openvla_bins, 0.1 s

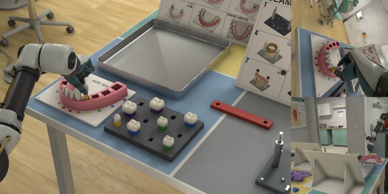R -177 -27 1369, 34 66 67, -17 -66 73, 4, tips 15 34 124, 15 61 125, 7 45 63, -10 43 56, -22 42 51. Base. Camera 884, -2 -80 -60

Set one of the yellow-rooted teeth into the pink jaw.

128 129 130 128 128 128 0 128 128 128 128 128 128 128 128 128 128 128 128 128 128 128 128 128 128
